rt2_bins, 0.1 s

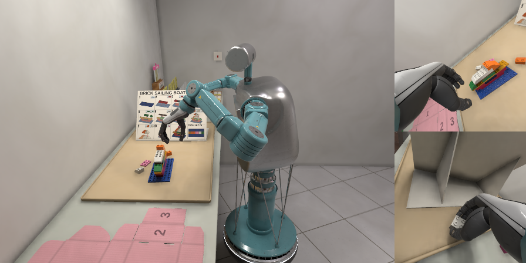R 429 -274 26, -19 18 -97, 69 73 0, 31, tips 15 24 124, 21 71 125, 4 70 125. L 433 350 200, 0 0 -100, -99 -13 0, 40, tips 15 -19 125, 21 -74 126, 4 -75 126. Base. Camera 241 1240 617, 10 -91 -40, -100 -8 -5

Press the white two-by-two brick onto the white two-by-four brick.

0 128 128 128 127 128 128 190 128 128 128 128 127 128 128 129 128 128 128 128 128 128 128 148 128 128 128 128 128 128 128 128 128 128 128 128
